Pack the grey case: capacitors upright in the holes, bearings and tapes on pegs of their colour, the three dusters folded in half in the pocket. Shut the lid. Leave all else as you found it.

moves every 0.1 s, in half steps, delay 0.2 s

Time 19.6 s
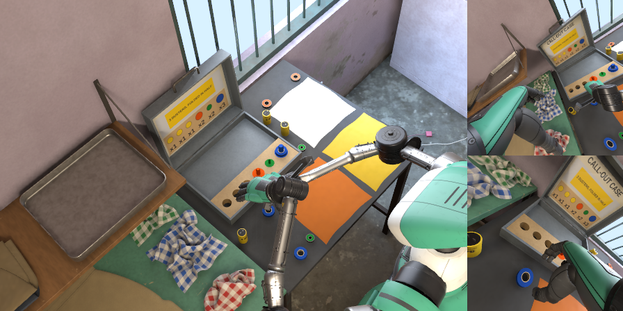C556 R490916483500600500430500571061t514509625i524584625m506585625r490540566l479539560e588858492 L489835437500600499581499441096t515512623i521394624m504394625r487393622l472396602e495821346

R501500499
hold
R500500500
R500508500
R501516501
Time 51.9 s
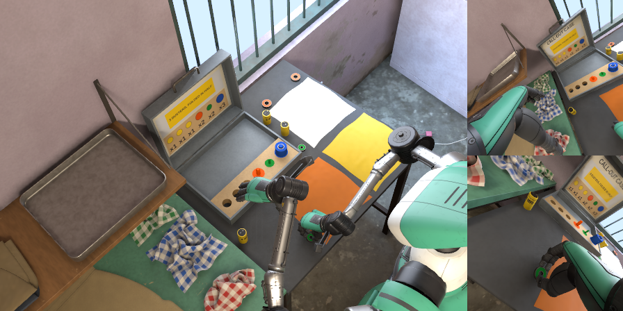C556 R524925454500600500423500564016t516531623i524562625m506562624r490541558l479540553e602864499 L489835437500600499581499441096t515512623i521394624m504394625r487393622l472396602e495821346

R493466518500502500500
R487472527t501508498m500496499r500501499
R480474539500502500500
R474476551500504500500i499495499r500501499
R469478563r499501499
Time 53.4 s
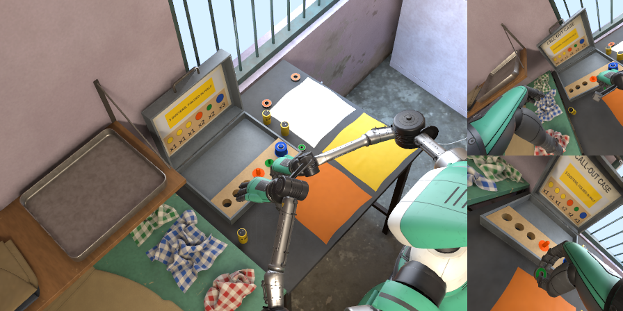C556 R501909502501600500427501569015t514531623i523561625m506561625r489542556l478541551e602851504 L489835437500600499581499441096t515512623i521394624m504394625r487393622l472396602e495821346

R469498586
R473498576501502501500
R478498560501502501500
R485498542
R491502525501502501500
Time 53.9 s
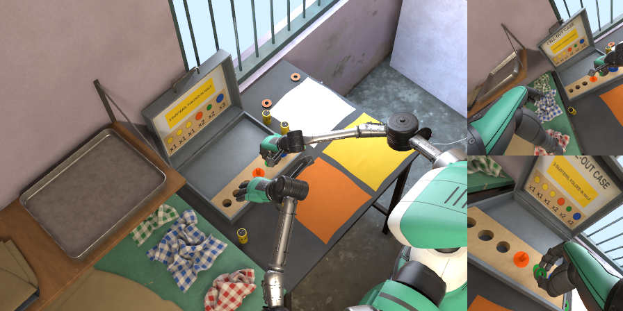C556 R493909524500600500429501570015t514531623i523561625m506561625r489542556l478541551e596850501 L489835438500600499581499441096t515512623i521394624m504394625r487393622l472396602e495821346

R496516513
R499530504
R501524499
hold
hold
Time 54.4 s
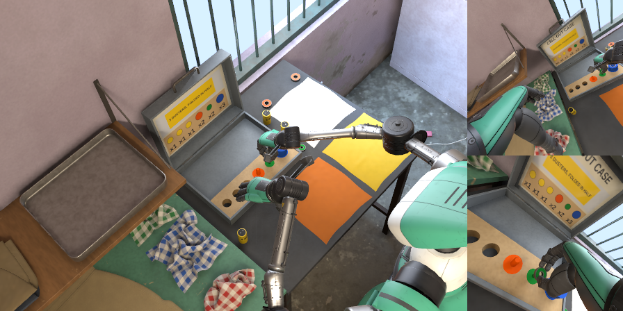C556 R492913527500600500430500571015t514531623i523561625m506561625r489542556l478541551e593852499 L489835437500600499581499441096t515512623i521394624m504394625r487393622l472396602e495821346

hold
R499500501499500496500
R497500503494500491500
R496498504492500491500
R496500504490500490500
R497500503492500489500
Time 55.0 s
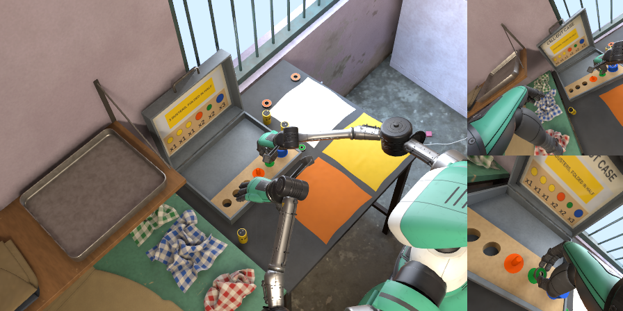C556 R492914527504600497430505571015t514531623i523561625m506561625r489542556l478541551e590851497 L489835437500600499581499441096t515512623i521394624m504394625r487393622l472396602e495821346

R497500503492500489500
R497500503493500490500
R497500503494500491500
hold
hold
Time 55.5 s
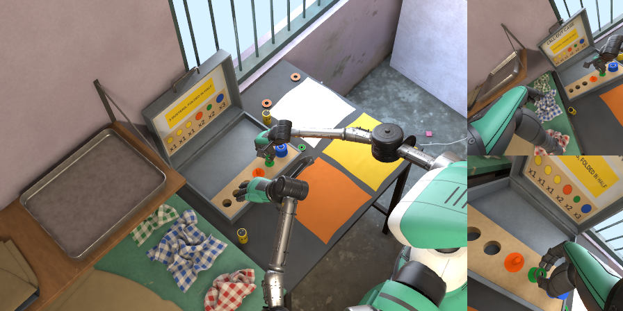C556 R491914528514598489431517570015t514531623i523561625m506561625r489542556l478541551e582850490 L489835437500600499581499441096t515512623i521394624m504394625r487393622l472396602e495821346

hold
hold
hold
hold
R501500501
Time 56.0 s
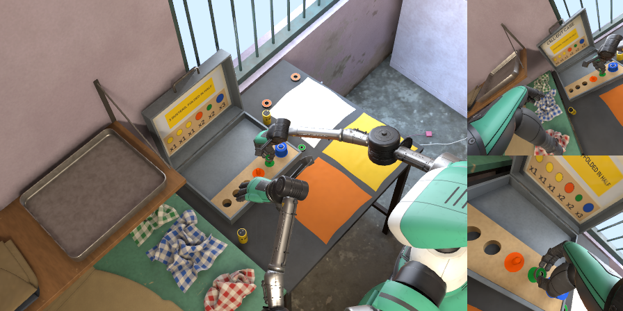C556 R491914528515598488431519570015t514531623i523561625m506561625r489542556l478541551e581850489 L489835437500600499581499441096t515512623i521394624m504394625r487393622l472396602e496821346

hold
Rt502511497i499494498m500495498r500501500
hold
hold
R500500500
R500502497
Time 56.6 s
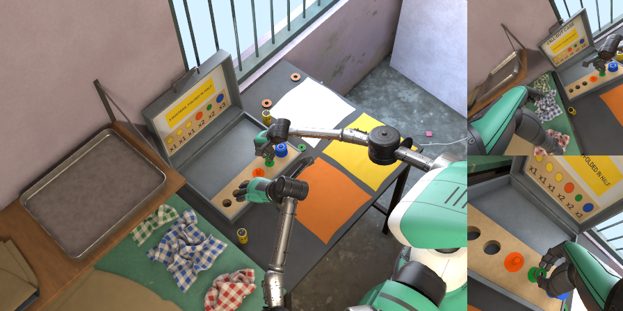C556 R491914528515598489431519570015t515531624i523560625m506561625r490543556l478541551e581850489 L489835437500600499581499441096t515512623i521394624m504394625r487393622l472396602e496821346

R501504496
R501504499
R500504500
R500504500
R500504500
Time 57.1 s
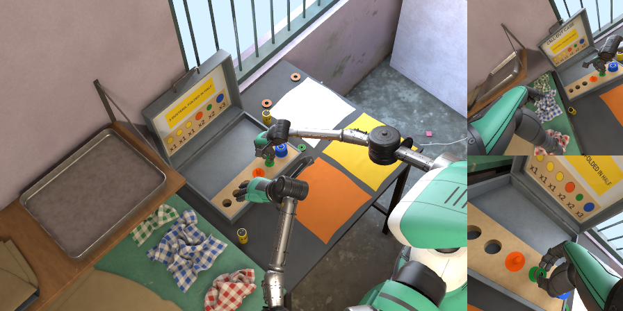C556 R492915528515598489431519570015t515531624i523560625m506560624r490543556l478542551e581850489 L489835437500600499581499441096t515512623i521394624m504394625r487393622l472396602e495821346

R500506500
R500508500
R500508500
R500506500
R501508499
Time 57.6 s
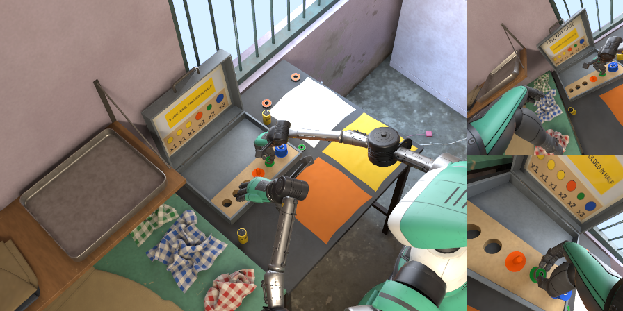C556 R491917528515598489431519570015t515531624i523560625m506560624r490543556l478542551e581851488 L489835437500600499581499441096t515512623i521394624m504394625r487393622l472396602e495821346

R503508500
R501510501
R501510501
R500510500
R500508500
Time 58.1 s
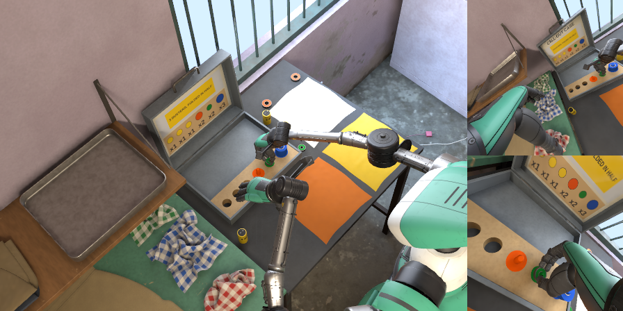C556 R492919527515598488431519570015t515531624i523560625m506560624r490543556l478541551e580852487 L489835437500600499581499441096t515512623i521394624m504394625r487393622l472396602e496821346

R500498500
hold
hold
hold
hold
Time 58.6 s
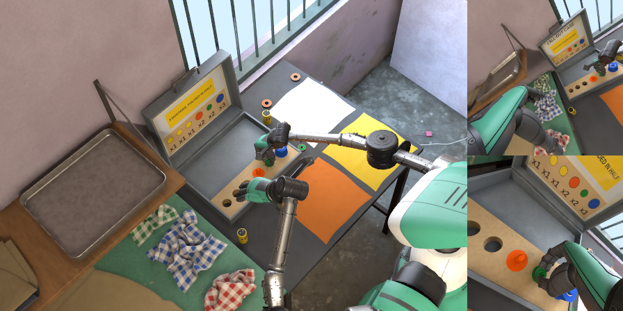C556 R492920528515598488431519570015t515531624i523560625m506560624r490543556l478542551e580852487 L489835437500600499581499441096t515512623i521394624m504394625r487393622l472396602e495821346

hold
Ri499495499
Rt501506499i500499500m500500499r500499501l500500501
Rt501495500i500510501m500510501r500498505l501497503
Rt500486501i501516501m500517501r500499506l501497506
Rt500484500i500517500m500516501r500499505l501498507
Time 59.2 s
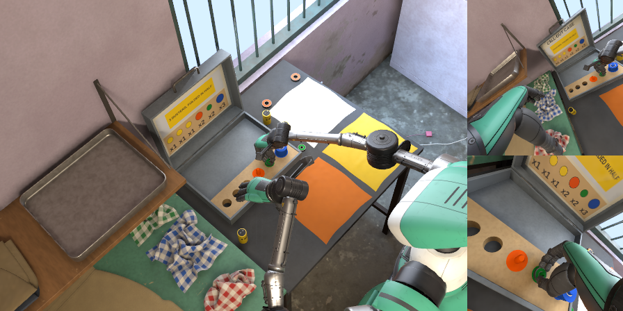C556 R492920528515598489431519570016t515530624i524561625m506561624r490542557l478541552e580852487 L489835437500600499581499441096t515512623i521394624m504394625r487393622l472396602e495821346

Rt500488500i500512500r500500502
R500502500499500499500t500495500i500509500r500500502
Rt500499500i500507500r500500502
hold
Ri500506500r500500502
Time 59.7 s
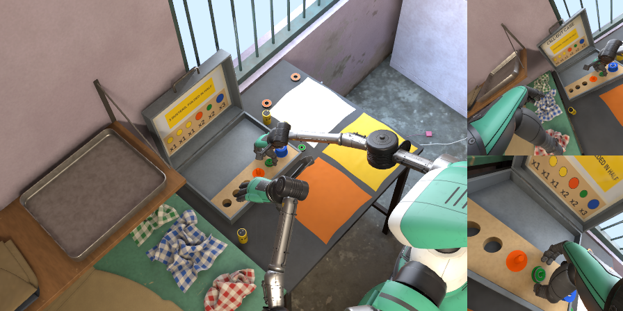C556 R491919528515598488431519570048t515515624i524576625m506578625r490541563l479539559e579852486 L489835437500600499581499441096t515512623i521394624m504394625r487393622l472396602e496821346

R503504500
Rr500499501
Rr500499501
hold
Ri500503501
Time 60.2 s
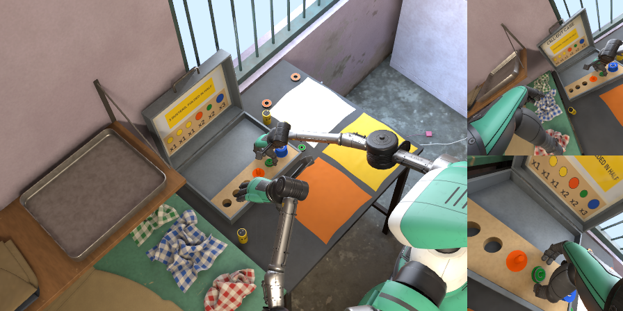C556 R491919528515598488431519570049t515515624i523579625m506578625r490540566l479539559e580852487 L489835437500600499581499441096t515512623i521394624m504394625r487393622l472396602e496821346

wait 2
R503484500501502504500i501503501
R504464499504502507500
R507456499506500509500i500499500
R511460497504500510500i500497499
R525464506506500509500
R539468518504500507500i500498500
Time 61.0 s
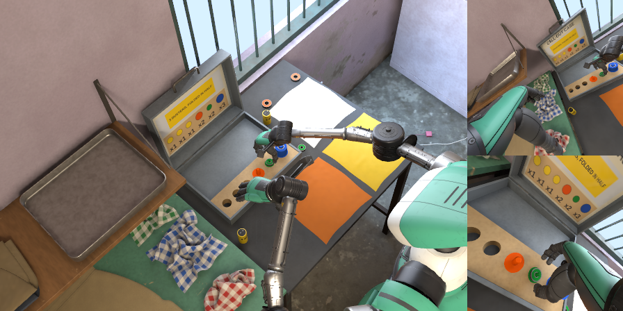C556 R492912528509599492430512571050t515515624i524581626m506578625r490540566l479539559e589850496 L489835438500600499581499441096t515512623i521394624m504394625r487393622l472396602e495821346

R555476531503500506500
R566482539504500504500
R570492541504500504500
R567500538504500504500
R564504538504500504500
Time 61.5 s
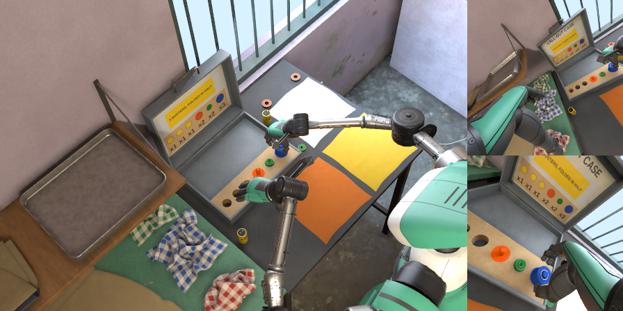C556 R505905535503600497430504571049t515515624i524578626m506578625r490540566l479539559e607848507 L489835438500600499581499441096t515512623i521394624m504394625r487393622l472396602e496821346

R563508536504500504500
R555512531504500504500
R542516523
R529528516501500501500
R520540509
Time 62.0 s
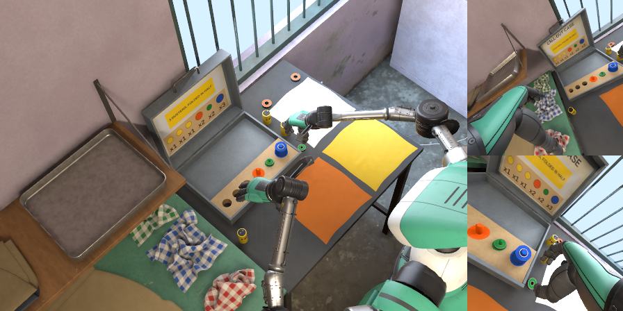C556 R521907544498600502430498571049t515515624i524578626m506578625r490540566l479539559e623848511 L489835437500600499581499441096t515512623i521394624m504394625r487393622l472396602e495821346

R511546506
R507546504
R503530500
hold
hold
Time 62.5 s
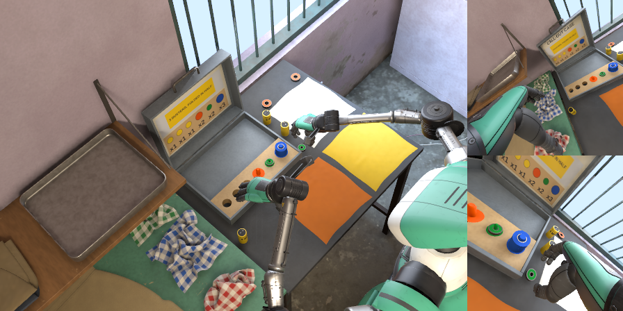C556 R525918546498600502430497571049t515515624i524578626m506578625r490540566l479539559e625852510 L489835437500600499581499441096t515512623i521394624m504394625r487393622l472396602e495821346

hold
hold
R497506503
R493514504
R493520501
R494522500
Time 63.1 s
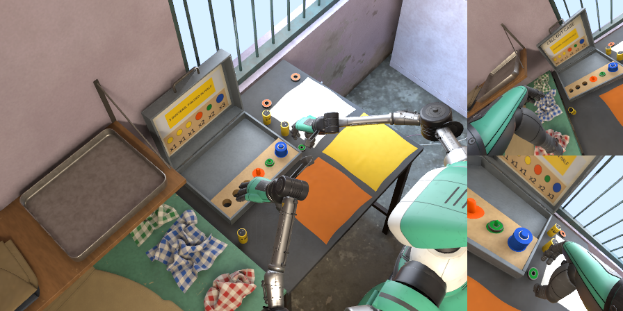C556 R524920547498600502430497572049t515515624i524578626m506578625r490540566l479539559e624852510 L489835437500600499581499441096t515512623i521394624m504394625r487393622l472396602e495821346

R497524500
R500524500
R500522500
R500518500
R500510500
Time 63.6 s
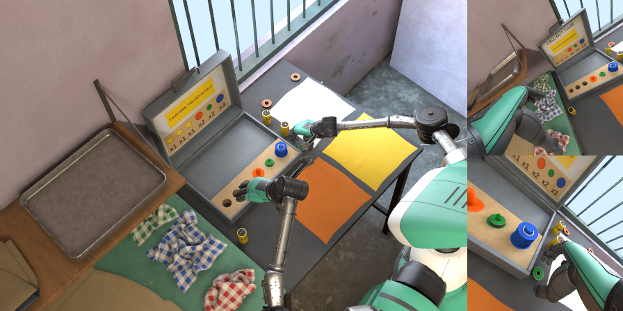C556 R524926547498600502430497571049t515515624i524578626m506578625r490540566l479539559e621855509 L489835437500600499581499441096t515512623i521394624m504394625r487393622l472396602e495821346

hold
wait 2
R500500500
R500502500
R500504500
R501504499
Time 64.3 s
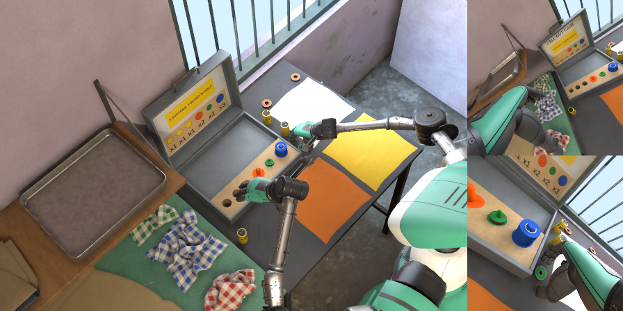C556 R523928547498600502430497571049t515515624i524578626m506578625r490540566l479539559e621855509 L489835437500600499581499441096t515512623i521394624m504394625r487393622l472396602e495821346

R501504499
R500504500
R500504500
R500500500
hold
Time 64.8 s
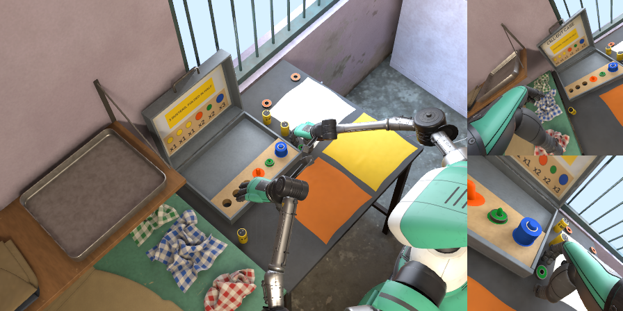C556 R524929547498600502430497571049t515515624i524578626m506578625r490540566l479539559e621856508 L489835437500600499581499441096t515512623i521394624m504394625r487393622l472396602e495821346

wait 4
Rt501501501
R500500500501498501500
R500502500
R500504500
R500506500
hold
hold
Rt501501499
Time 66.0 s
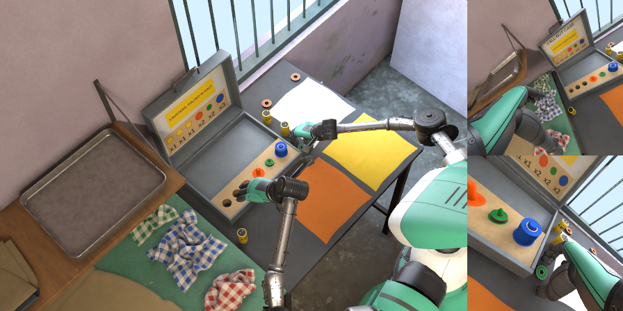C556 R524929547497600502429497571049t515515625i524578626m506578625r490540566l479539559e621856509 L489835437500600499581499441096t515512623i521394624m504394625r487393622l472396602e495821346

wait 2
Rt500507500i500493500m500494500
Rt500512500i500488499m500489500
Ri500487499m500488500
Rt501512500i500487500m500488500
Rt501512500i500496500m500495500
Rt501513500i500495500m500495500
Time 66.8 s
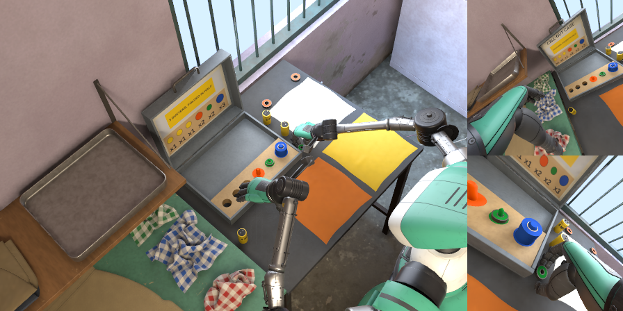C556 R524929547497600502429497571030t514520625i524565625m506565625r490540566l479539559e621856509 L489835437500600499581499441096t515512623i521394624m504394625r487393622l472396602e496821346

Rt501504499i499498500m500499500
R500504503t501507497i499496499m500497498r500500499l500501499
Rt501510497i499495499m500496498r500500497l501500497
R500504500
Rt501512498m500496499r500500497l501500497
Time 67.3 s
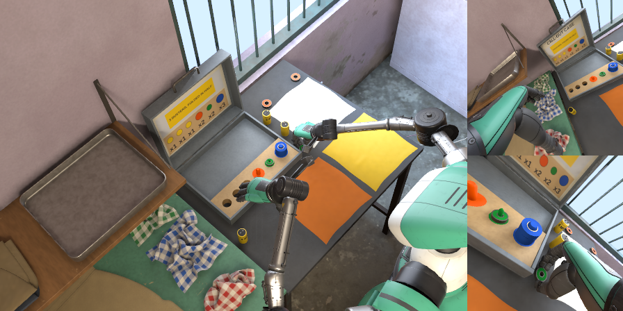C556 R523929547497600502429497571025t515522624i524561625m506562625r490540565l479539558e621856509 L489835437500600499581499441096t515512623i521394624m504394625r487393622l472396602e495821346

Rt501511498i499496499r500500497l501500497
hold
Ri499495498r500500497l500500498
hold
R500496503r500501497l500501498
R500484503
